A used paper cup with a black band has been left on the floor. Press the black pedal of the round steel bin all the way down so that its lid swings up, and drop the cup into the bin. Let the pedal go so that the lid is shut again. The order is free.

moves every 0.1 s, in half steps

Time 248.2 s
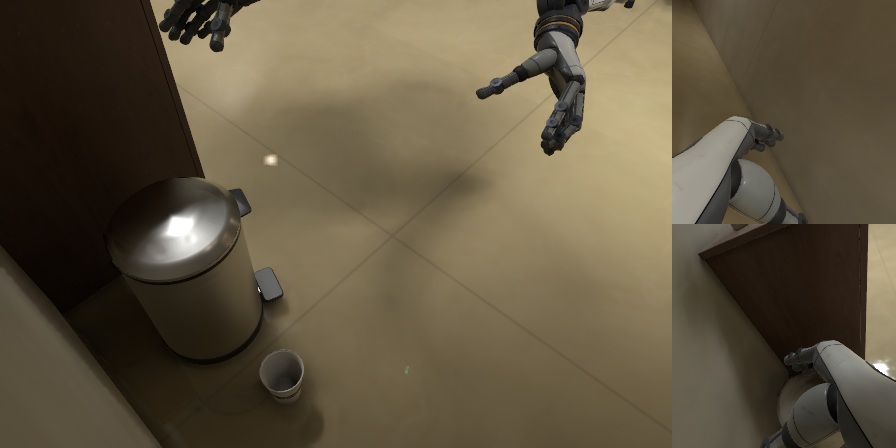C550 R452577394449556434432521570096t515488623i521606624m504606625r487607622l472604602e455505435 L556604387422539450447502584096t515512623i521394624m504394625r487393622l472396602e623603482

hold
R500502500 L500502500
R500510500e500510500 L500510500e500510500
R500518500e500518500 L500518500e500520500
R500526500e499528502 L500526500e500528500
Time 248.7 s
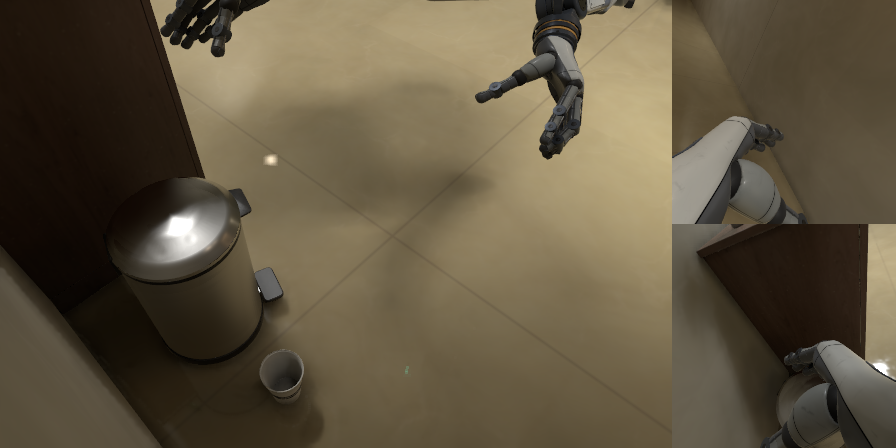C550 R452580394449556434432521570096t515488623i521606624m504606625r487607622l472604602e455508435 L556607387423539450447502584096t515512623i521394624m504394625r487393622l472396602e623605482

R500534500e500534500 L500534500e500536500
R500544500e501542498 L500544500e500540500
R500548500e501544494 L500548500e498540503
R500550500e501544494 L500550500e497540505
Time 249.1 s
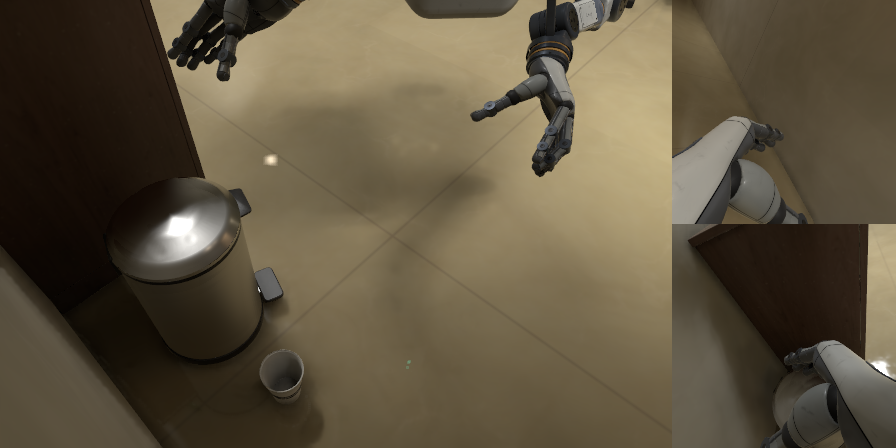C550 R452589394449556434432521570096t515488623i521606624m504606625r487607622l472604602e455516434 L556616387422539450447502585096t515512623i521394624m504394625r487393622l472396602e623613483

R500544500e501542498 L500544500e499542502
R500540500e500542500 L500542500e500540500
R500540500e499542502 L500540500e501540498
R500540500e500540500 L500538500e500540500
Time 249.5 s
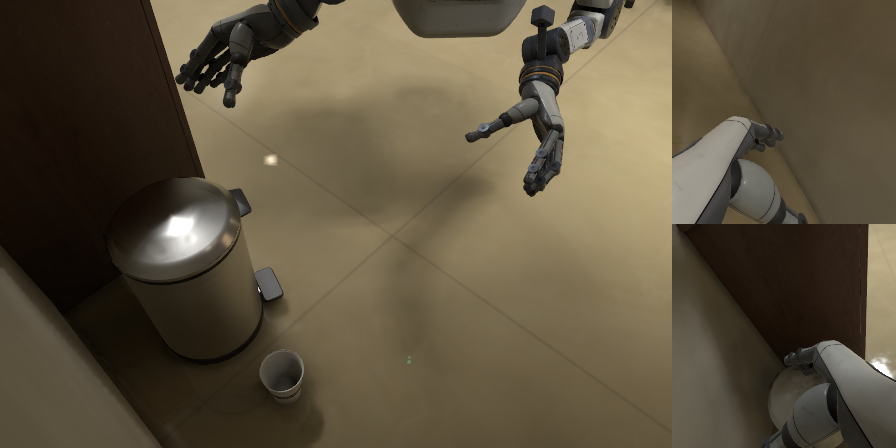C550 R452598394449556434432521570096t515488623i521606624m504606625r487607622l472604602e455526434 L556626387422539450447502584096t515512623i521394624m504394625r487393622l472396602e623622483

R500542500e501540498 L500540500e500540500
R500540500e500540500 L500540500e500540500
R500536500e499538502 L500538500e501540498
R500540500e500540500 L500542500e500540500
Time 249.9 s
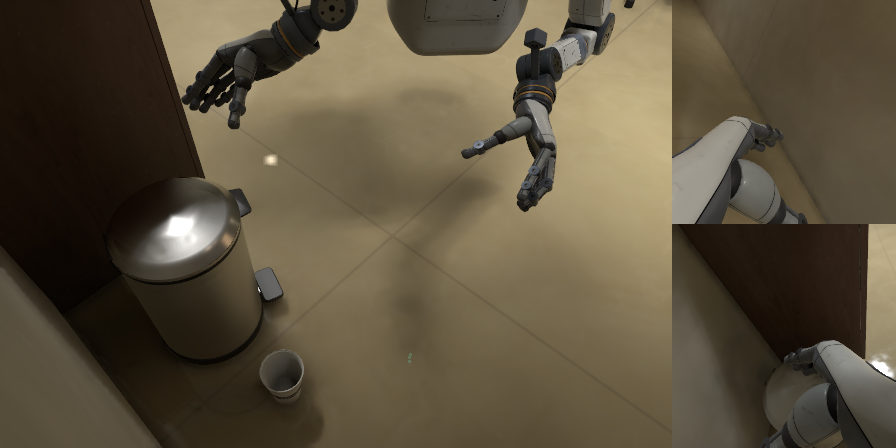C550 R452607394449556434432521570096t515488623i521606624m504606625r487607622l472604602e455534434 L556634387422539450447502584096t515512623i521394624m504394625r487393622l472396602e623631483

R500540500e500540500 L500542500e500540500
R500538500e499540502 L500538500e500540500
R500536500e499538502 L500536500e501540498
R500540500e500540500 L500540500e500540500
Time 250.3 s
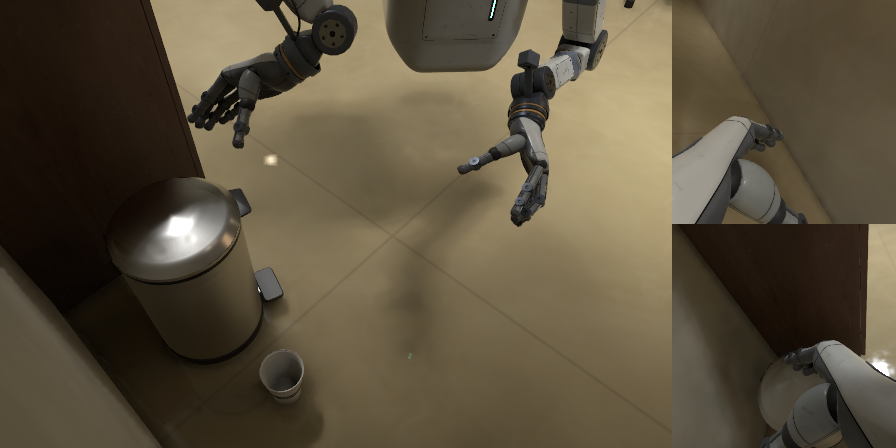C550 R452616394449556434432521570096t515488623i521606624m504606625r487607622l472604602e455543434 L556643387422539450447502584096t515512623i521394624m504394625r487393622l472396602e623640483

R500540500e500540500 L500538500e500540500
R500542500e500540500 L500540500e500540500
R500540500e501538498 L500540500e500540500
R500542500e500540500 L500542500e500540500
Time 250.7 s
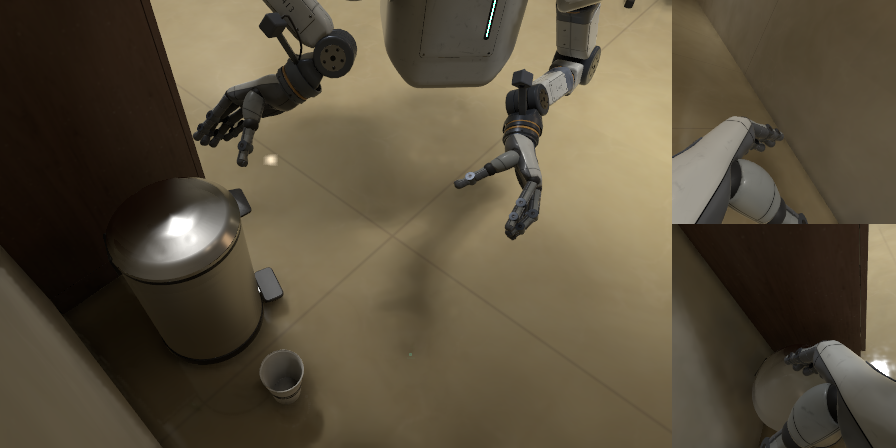C550 R452624394449556434432521570096t515488623i521606624m504606625r487607622l472604602e455552434 L556651387422539450447502584096t515512623i521394624m504394625r487393622l472396602e623648483

R500540500e499540502 L500540500e500540500
R500540500e500540500 L500540500e500540500
R500540500e500540500 L500540500e500540500
R500538500e499540502 L500540500e500540500
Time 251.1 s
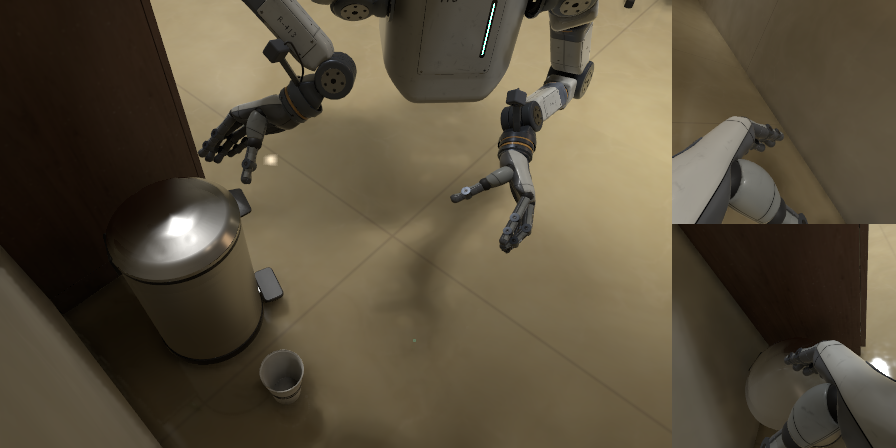C550 R452633394449556434432521570096t515488623i521606624m504606625r487607622l472604602e455561434 L556660387422539450447502585096t515512623i521394624m504394625r487393622l472396602e623657483

R500536500e499538502 L500536500e500540500
R502538501e500538500 L500538500e500540500
R500536500e501538503 L500536500e501540498
R500530500e500536509 L500530500e503540495
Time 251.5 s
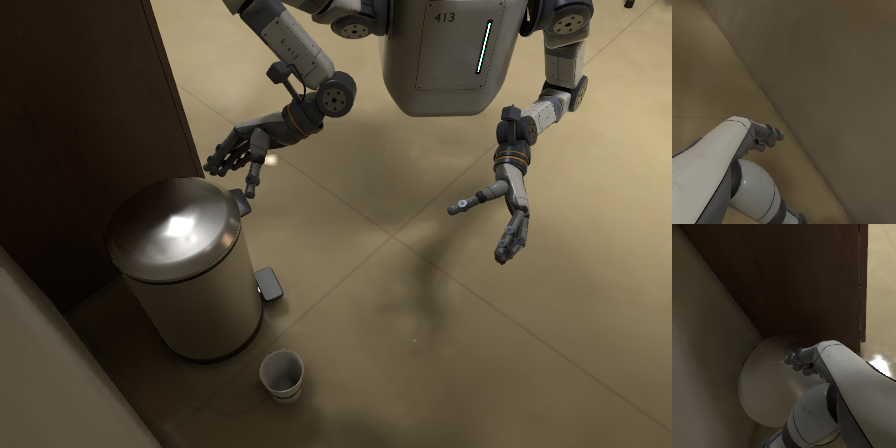C550 R452642394449556434432521570096t515488623i521606624m504606625r487607622l472604602e455569434 L556669387422539450447502584096t515512623i521394624m504394625r487393622l472396602e623666483

R500520500e500526509 L500520500e503530495
R500510500e500512504 L500510500e501514498
hold
hold
hold
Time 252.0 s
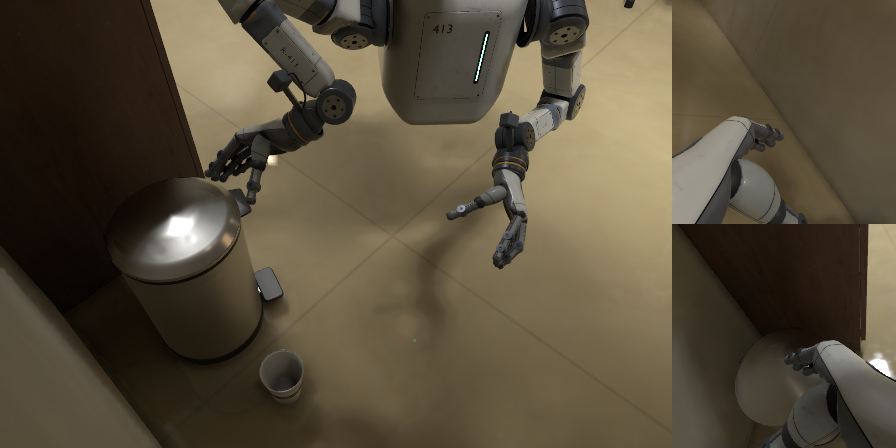C550 R452644394449556434432521570096t515488623i521606624m504606625r487607622l472604602e455573435 L556672387422539450447502585096t515512623i521394624m504394625r487393622l472396602e623670482

R498500499
R491496495496500500500 L500500500
R484492488491500500500e482510520
R476488486487502499500e474518529
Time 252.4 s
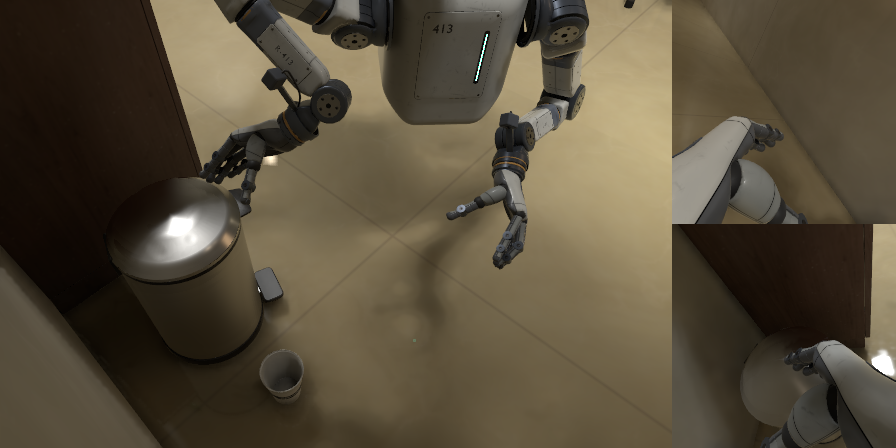C550 R450643392450553432432524569096t515488623i521606624m504606625r487607622l472604602e453573438 L556672387422539450447502584096t515512623i521394624m504394625r487393622l472396602e623670482

R467486481484502500500e469524535
R461484480481500501500e465530542
R456484480478500499500e463540548
R455484479475502500500e461552549
